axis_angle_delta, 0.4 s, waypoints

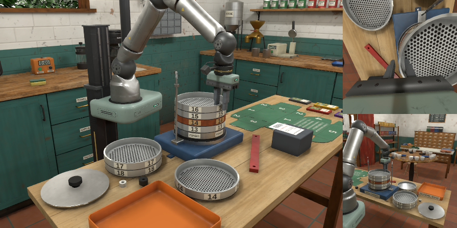R 577 -79 191, -1 0 -100, -97 25 1, 26. Base. Camera 961 -1010 512, -51 79 -34, 84 54 0

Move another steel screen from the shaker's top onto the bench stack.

position: 0.0 0.0 -0.1; rotation: 0.22 -0.63 0.74 0.1; gripper: 0.0
base: 0.0 0.0 0.0
